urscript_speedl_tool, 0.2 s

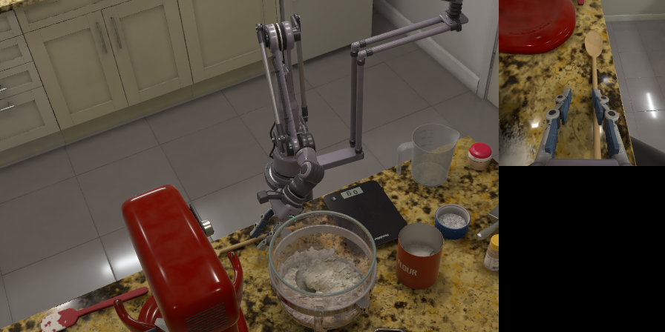R -102 1391 1136, -61 76 -23, -34 0 94, 38. Camera 2345, -7 70 71, 100 9 0

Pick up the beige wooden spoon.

speedl(in_tool([0.002, 0.004, 0.003, 0.00, 0.00, 0.00]), a=5)
rq_move(164)
